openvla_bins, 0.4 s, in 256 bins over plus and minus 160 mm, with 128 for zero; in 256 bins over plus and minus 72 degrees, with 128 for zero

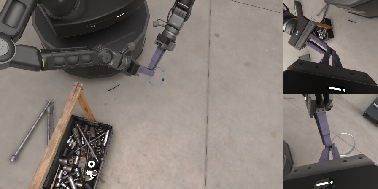R 38 -102 1048, 72 19 67, 51 50 -70, 13. L 48 -129 1048, -47 85 26, 44 -4 90, 12. Camera 1178, 11 -38 -92

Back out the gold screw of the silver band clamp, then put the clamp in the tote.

128 128 128 128 128 128 0 132 129 132 92 194 148 27
